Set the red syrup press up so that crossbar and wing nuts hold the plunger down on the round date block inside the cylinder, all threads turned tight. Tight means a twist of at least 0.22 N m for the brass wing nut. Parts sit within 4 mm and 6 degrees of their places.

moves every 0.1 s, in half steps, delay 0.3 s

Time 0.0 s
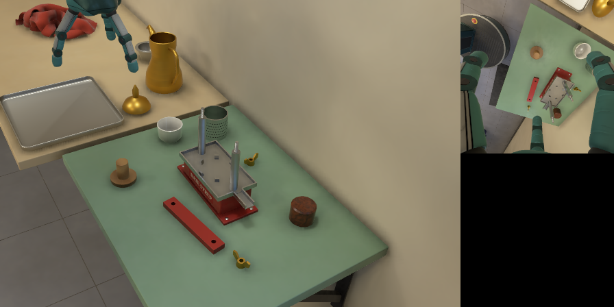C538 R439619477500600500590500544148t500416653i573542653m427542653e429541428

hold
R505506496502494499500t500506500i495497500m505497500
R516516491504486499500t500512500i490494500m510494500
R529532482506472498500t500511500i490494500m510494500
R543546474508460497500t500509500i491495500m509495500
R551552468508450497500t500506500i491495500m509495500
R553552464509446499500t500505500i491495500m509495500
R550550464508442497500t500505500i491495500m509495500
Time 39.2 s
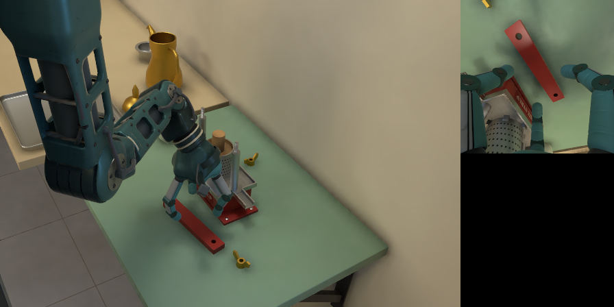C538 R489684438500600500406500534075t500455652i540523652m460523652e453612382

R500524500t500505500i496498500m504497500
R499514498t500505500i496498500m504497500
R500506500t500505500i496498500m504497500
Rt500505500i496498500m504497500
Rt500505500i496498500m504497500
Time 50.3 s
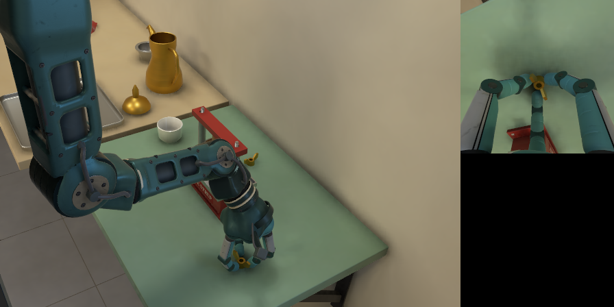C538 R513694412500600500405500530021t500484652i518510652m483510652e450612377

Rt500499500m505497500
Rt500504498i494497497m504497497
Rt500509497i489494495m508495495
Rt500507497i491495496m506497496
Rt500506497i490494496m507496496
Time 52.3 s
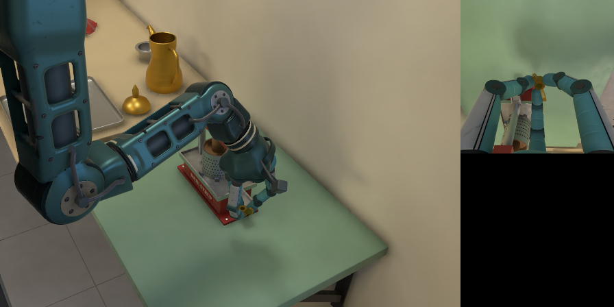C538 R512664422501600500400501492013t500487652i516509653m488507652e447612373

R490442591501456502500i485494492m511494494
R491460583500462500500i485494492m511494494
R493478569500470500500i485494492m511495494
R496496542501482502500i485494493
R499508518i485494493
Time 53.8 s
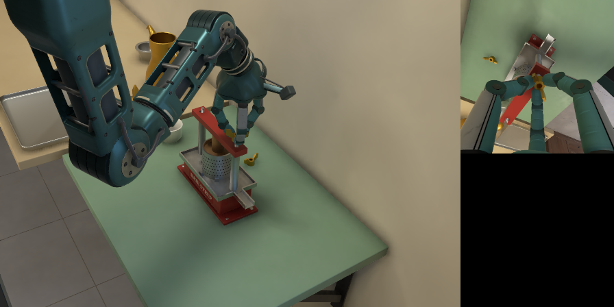C538 R509647452500600500417500444013t500488652i515509652m488507652e460611390

R500510500i484495492m511495494
R499510498i484495492m511495494
R500506500i484495492m511495494
R500504500500502500500t499509496i484495493m511495495
R500502500500518500500i484495493m511495495
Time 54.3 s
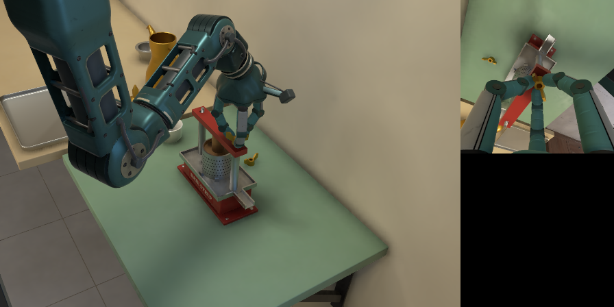C538 R509649453500600500417500444013t500488652i515509652m488507652e460611390

R500502500500536500500i484495492m511495494
R500502500500546500500i484495492m511495494
R500502500500546500500i484495492m511495494
R502502499500546500500t499509495i484495492m511495494
R502502499500548500500i484496493m511495495
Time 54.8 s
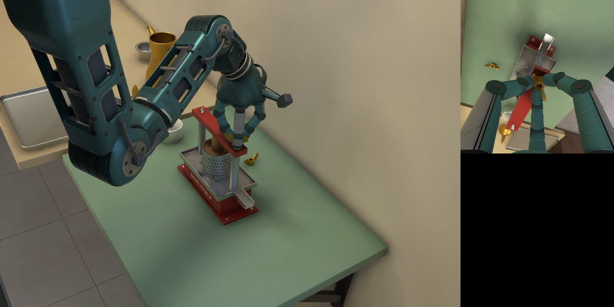C538 R509650452500600500409500459013t500487652i515509652m488507652e460611391

R501502502500548500500t499509496i484496493m510495495
R501502502500548500500t499509496i484496493m510495495
R500502500500546500500t499509496i484496492m511495494
R500502500500546500500i484496492m511495494
R501502502498548501500i484496492m511495494
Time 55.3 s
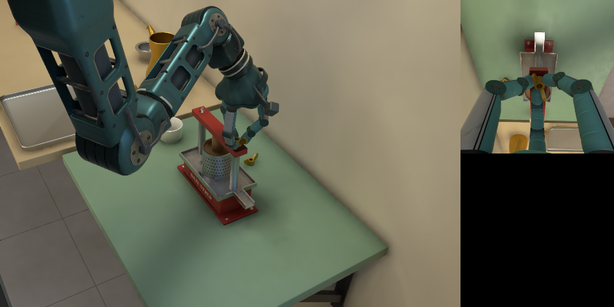C538 R509650452500600500400500499013t500488652i515509652m488507652e461610395

R503502500498544501500t499509496i484496493m511495495
R501502502500528500500t499509496i484496493m511495495
R500502500t499508496i483496493m511495495
Ri483496492m511495494
Rt499509496i483496493m511495495
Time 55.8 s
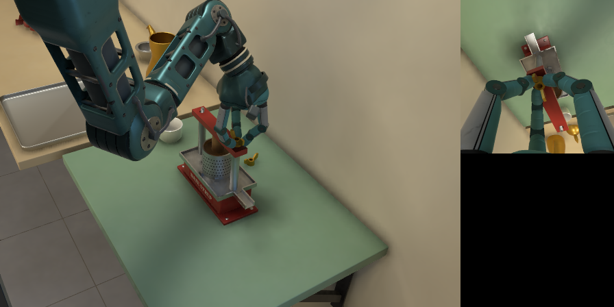C538 R509650452500600500407500538013t500488652i516509652m488507652e464608401

R501502502498500501500t499506497i488497495m508496496
R501502502498504501500t500502499i496499499m503499499
R501502502500508500500t500499500i501500500m499500500
Rt500499500m499501500
Rt500498500i501501500m498501500
R500502500t500498500i501501500m498501500
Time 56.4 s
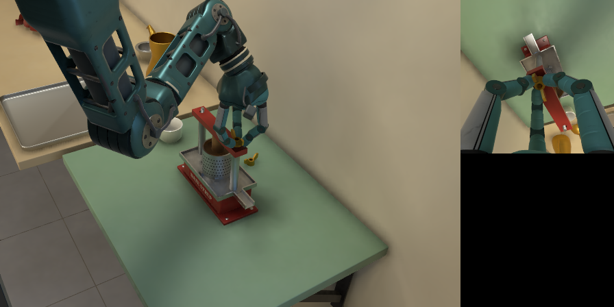C538 R509650452500600499409501541014t500487652i516509652m488507652e464608402

Rt500493500i504503500m495503500
R499498498t500487500i510506499m490506500
R497496500t500483500i514508499m486508500
R494492502500500503500t500484500i513508500m486508500
R490490503i508504500
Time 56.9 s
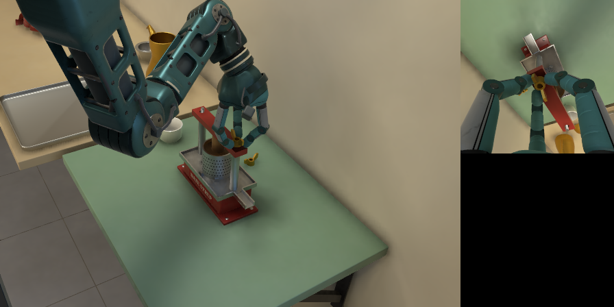C538 R509650452501600500410501544021t500483652i519511653m485509652e464608402

R484492499i502501500
R477496492500498500500
R466500488500496500500
R459500491500496500500
R454500499500496500500
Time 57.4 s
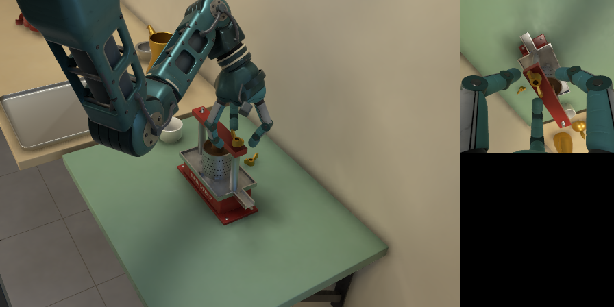C538 R507649452499600500410500543057t500463652i533519652m469518652e464608403

R457500509500496500500
R466500522501496502500
R478502534500496503500t500504499
R497500540498496501500
R513500542500494500500t500505499
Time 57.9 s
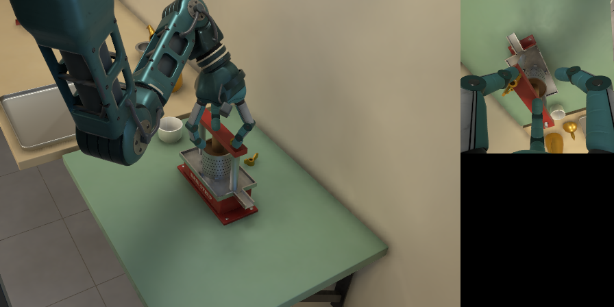C538 R498648451500600500408500540060t500460653i533519652m468518652e460609399

R530500530
R540500518503494500500
R543500498
R539502482t500497501
R525502467500500500500t500496501
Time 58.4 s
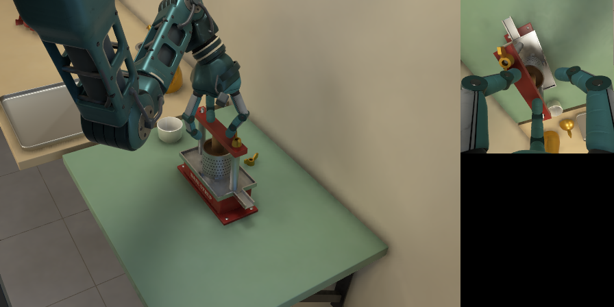C538 R497649459499600499407500537056t500466652i533519652m468518652e461607406

R511500460t500495501
R493500460t500495501
R480500465t500495501
R468500476
R461500491
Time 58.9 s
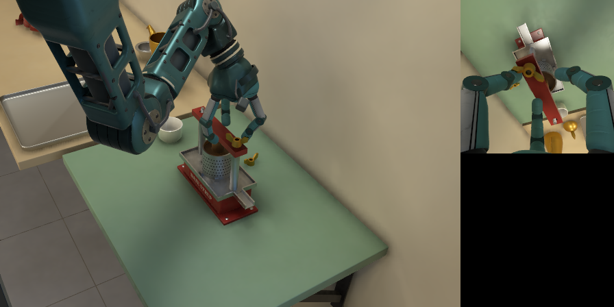C538 R505649455499600500406499535056t500465652i533519652m468518652e463608403

R461502508
R468500524t500503500
R480500537
R495500544t500506499
R517500544t500506499
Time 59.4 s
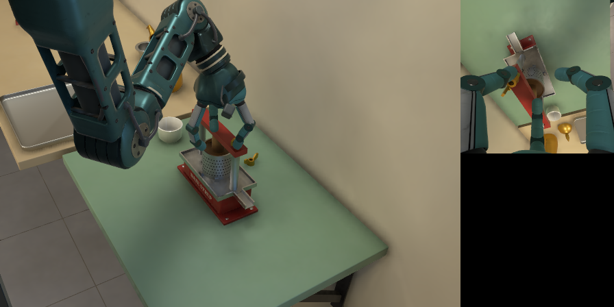C538 R498649451500600500407500536061t500458653i533519652m468518652e459610398

R533502535
R543502518
R543500498
R536500479t500497500
R524500465
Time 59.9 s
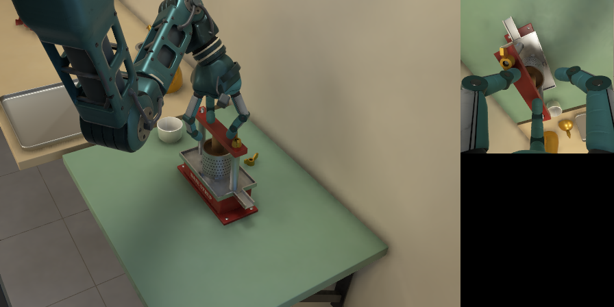C538 R497649459499600499407500536056t500465652i533519652m468518652e461607405

R508500460t500495501
R492500461t500495501
R476500468
R466502478
R461500494
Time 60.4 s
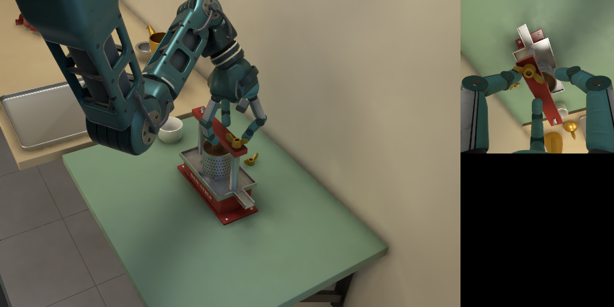C538 R505649455499600500406499535056t500465652i533519652m468518652e463608403

R461500511
R470500527t500503500
R483500537
R501500542t500506499
R520500545t500506499
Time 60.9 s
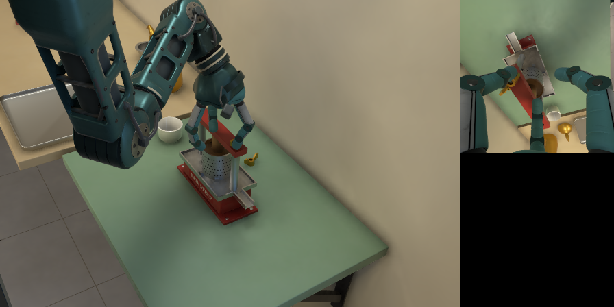C538 R497649451500600500407500536061t500458653i533519652m468518652e459610398

R535502531
R542500517
R542500494
R535500477t500497501
R521502465t500496501
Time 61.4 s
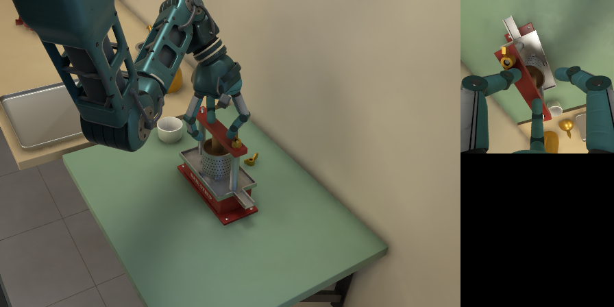C538 R498649459499600499407500536056t500466652i533519652m468518652e461607405

R505500459t500495501
R489500461t500495501
R476500468t500495500
R466502480t500497500
R459500495
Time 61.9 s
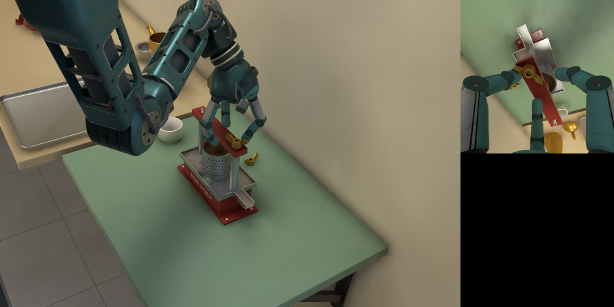C538 R505649455499600500406499535056t500465652i533519652m468518652e463608402

R462500513t500502500
R471500528t500504500
R487500539
R502500543t500506499
R522500543t500506499
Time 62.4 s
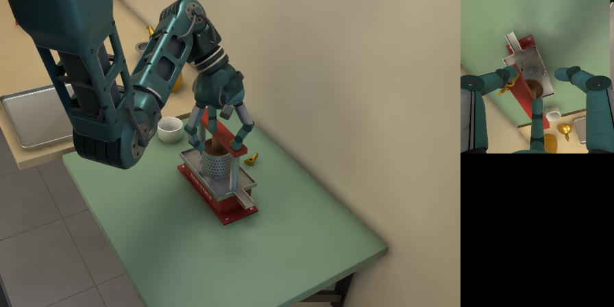C538 R497649451500600500407500536062t500457653i533519652m468518652e459610398

R535502531t500503499
R544502513t500501500
R542500494
R532500479t500497501
R518500474t500496501
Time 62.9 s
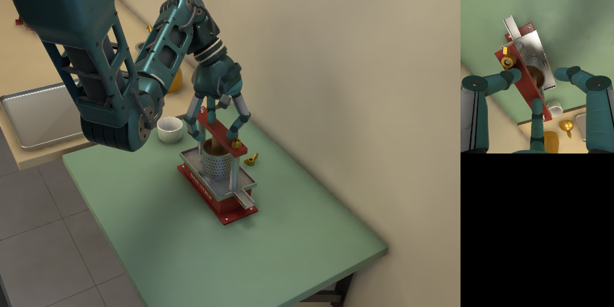C538 R498649460499600499407500536056t500466652i533519652m468518652e462607405

R507500480t500495501
Rt500494501
Rt500493501
hold
R501502492t500494501
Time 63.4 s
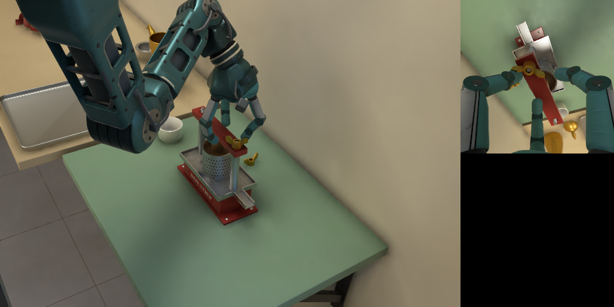C538 R505649457499600500406499535055t500467652i533519652m468518652e463608404

R502502486
R500502480t500494501
R496502478
R491502477t500493501
R486502478t500493502
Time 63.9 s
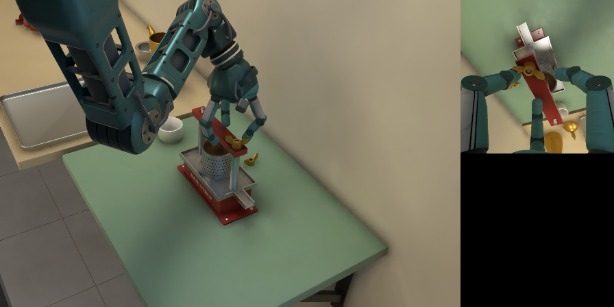C538 R505650456499600500406499535057t500464652i533519652m468518652e463608403

R483502480
R480502480
R476502480t500498500
R473504480t500501500
R473504480t500504499
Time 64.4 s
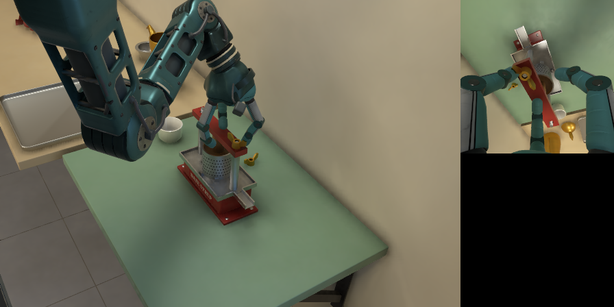C538 R503649454500600501406500534060t500460653i533519652m468518652e462609400

R473504480t500508499
R473504480t500512499
Rt500515498
Rt500519497
Rt500521497
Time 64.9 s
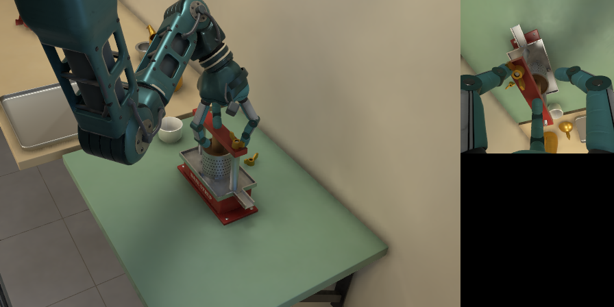C538 R500649454501600501406500533066t500450654i533519652m468518652e460609399

Rt500524496
Rt500526495
Rt500527494
Rt500529494
Rt500530493
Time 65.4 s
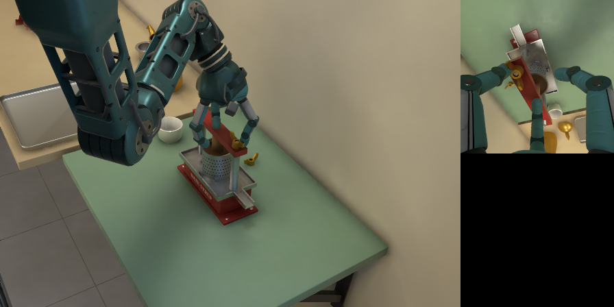C538 R500649454501600502406501533066t500451654i533519652m468518652e460609399

Rt500531492
Rt500531491
Rt500532491
Rt500533490
Rt500534489
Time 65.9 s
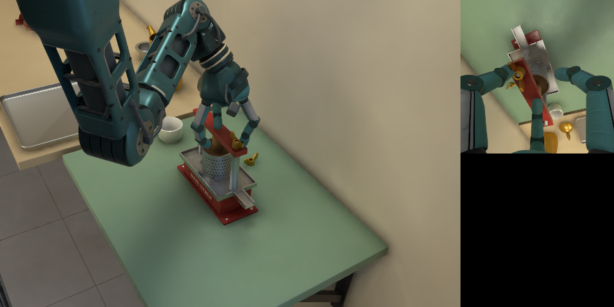C538 R501649454501600501406501533063t500455654i533519652m468518652e460609398

R466502480t500535489
R462502475t500535488
R460502475t500535488
R458504473
Rt500536487
hold
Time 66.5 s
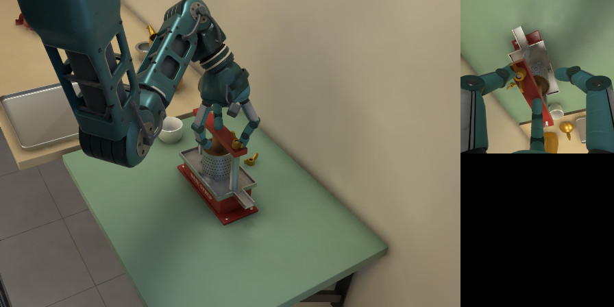C538 R501649453502600502406501533062t500457654i533519652m468518652e460610398

R460502475
hold
R464502477t500522493m501500500
R490500483t500512497i495497499m505497499
R522498489t500513497i489494497m511494497
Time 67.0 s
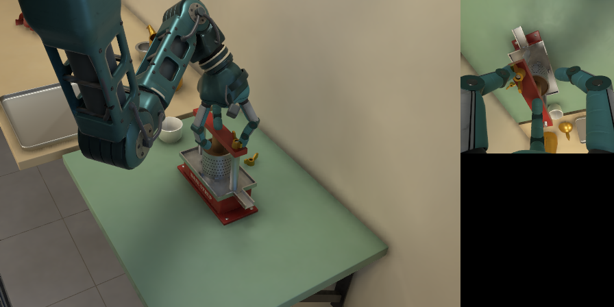C538 R501649453502600502405501533062t500457653i533519652m468518652e459610397

R527484493497504502500t500516496i484491495m516491495
R516470498498494501500t500501500i505503501m494503501
R520470530498482501500t500496501
R534478567500470500500t500493502
R544490594500462500500t500497501
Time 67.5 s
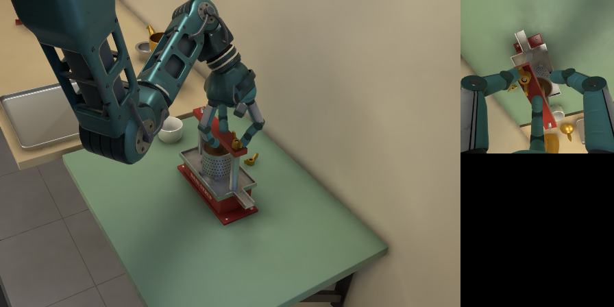C538 R504648452500600500406500533042t500466651i523513650m478513650e462609400

R544502604500460500500
R542514605500458500500
R541526601502456499500
R538546589503456500500
R533566575503458500500
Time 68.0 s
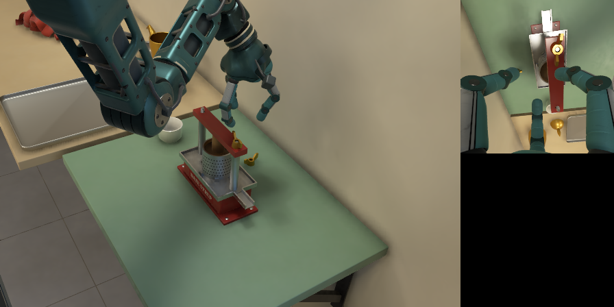C538 R512644469499600499400499508060t500462653i533519652m467519652e468604412

R522574551503464500500
R513570528504472499500
R503552510503482498500
R498532501
R500514500502498499500
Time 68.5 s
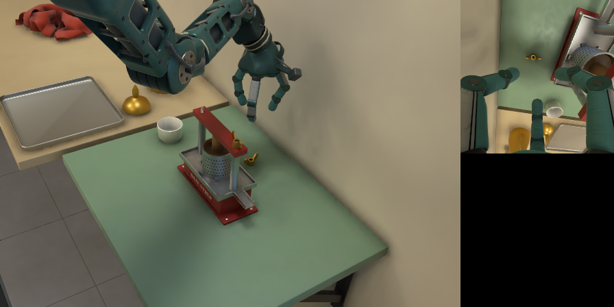C538 R521657489499600498404498471060t500462653i533519652m467519652e476594426

hold
hold
R500500500
hold
R499508498e499510498
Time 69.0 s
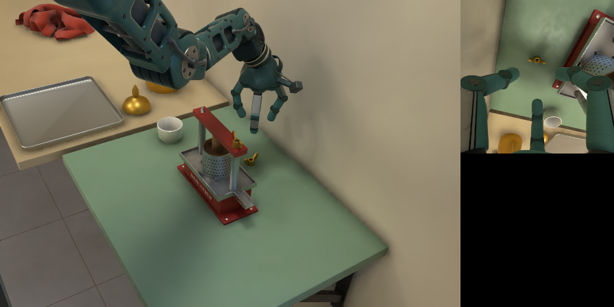C538 R521664491500600499407499464060t500462653i533519652m467519652e476593427

R499524498e499526498
R499542498e500540500
R500552500e501544502
R501554502e501544502
R501550502e501544502
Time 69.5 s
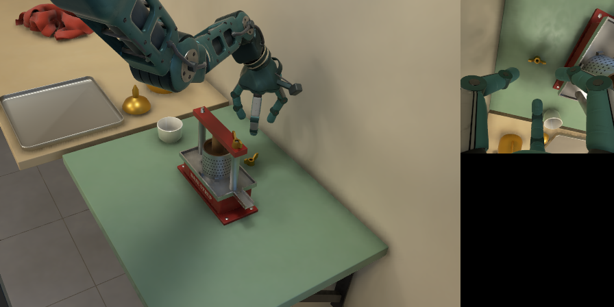C538 R521667491500600500407499464060t500462653i533519652m467519652e476595427

R500544500e500546500
R500534500e499548496
Re499534496
R502504499
hold
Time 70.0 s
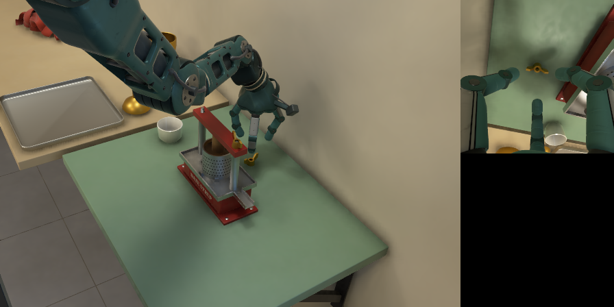C538 R521680491500600499407499464060t500462653i533519652m467519652e476607427

hold
hold
R499512498t500503500i499499500m501499500
R499524498t500505500i496498500m504498500
R499538498t500505500
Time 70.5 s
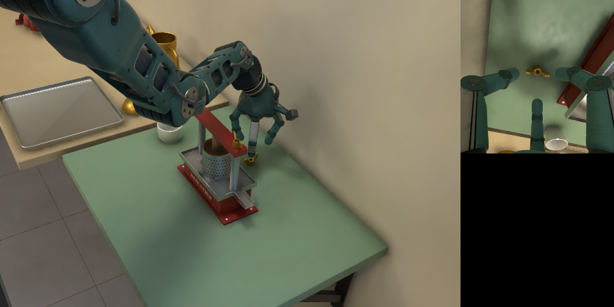C538 R521682491500600500407499464060t500462653i533519652m467519652e476611427

R500546500t500505500i496498500m504498500
R500546500t500505500i496498500m504498500
R500536500502498499500t500505500m504498500
R500522500t500505500i497498500m504498500
R499514498t500505500i497498500m504498500
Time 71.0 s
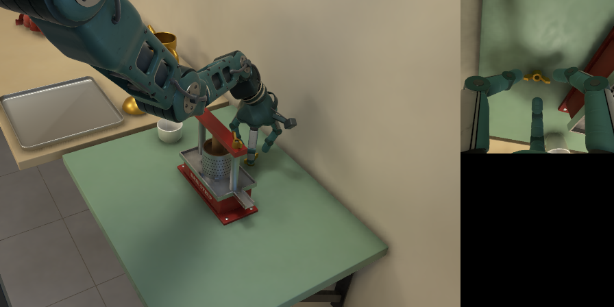C538 R521689491499600499407499464051t500467653i530517652m471517652e477609429

R500506500t500505500i497498500m504498500
Rt500505500i497498500m504498500
Rt500505500i497498500m504498500
Rt500505500i497498500m504498500
Rt500505500i497498500m504498500
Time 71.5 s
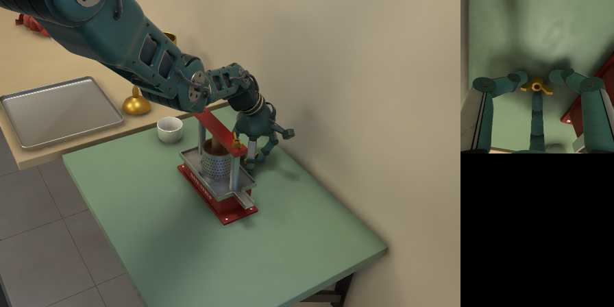C538 R521695491500600500407500463038t500475653i525514652m476514652e479606432

Rt500505500i497498500m504498500
Rt500505500i497498500m504498500
Rt500505500i497498500m504498500
Rt500505500i497498500m504498500
Rt500501500i497498501m499500500
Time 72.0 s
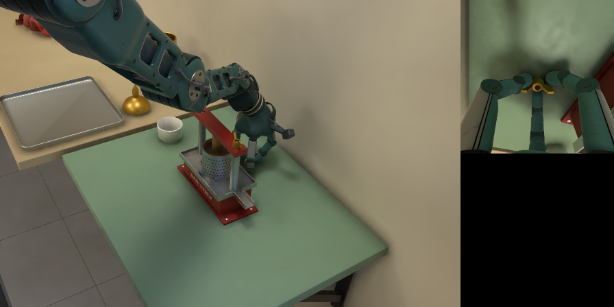C538 R521695491500600500407500463025t500483653i521512652m482511652e479606432

Ri497498501
Ri496498500
Ri495497500
Ri495497500
Ri495497500
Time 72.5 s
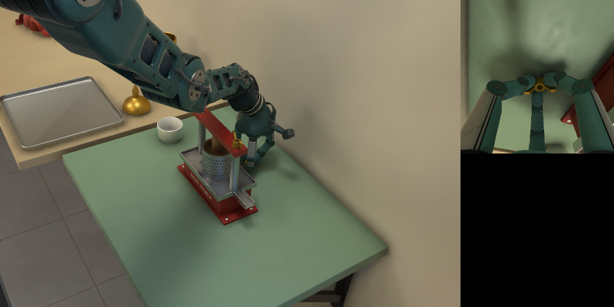C538 R521695491500600500407500463018t500487653i517510653m483510652e479606432

Rt500504498i496498497m504498498
Rt500507497i493496495m509495496
Rt500510495i490494493m513493494
Rt500508496
hold
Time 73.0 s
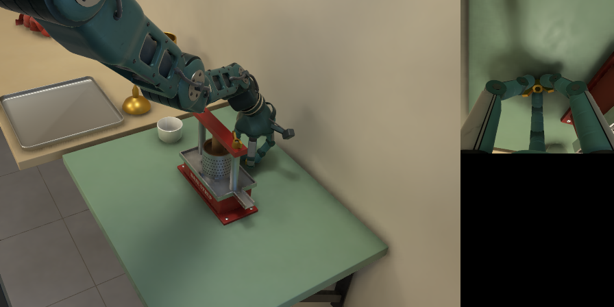C538 R521695491500600500407500463015t500487653i512507653m482511653e479606432

hold
Rm512493494
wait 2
R502486499
R502468499
R499442498500492500500
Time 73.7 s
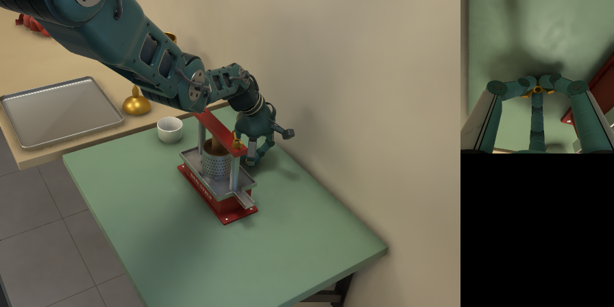C538 R521695491500600500407500463012t500489651i511506651m483510652e479606432

R493422498500482500500
R486406495500474500500i490495495m514493494
R480398493500472500500
R469396491500470500500m514493493
R459400488498470501500
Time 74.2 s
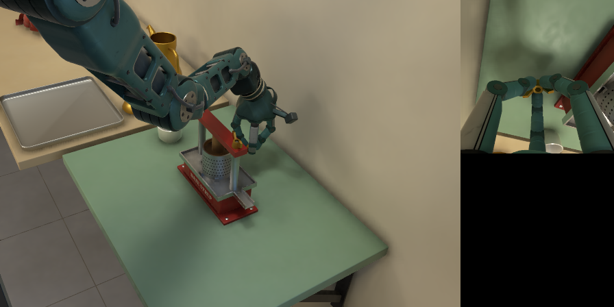C538 R520682490500600500410500456012t500489651i511506651m483510652e476612425

R447408484498470501500
R437416482501472502500
R426428480501472502500t500508496i490495494m514493493
R422436478498472501500i490495494m514493493
R427456479498476501500i490495494m514494493
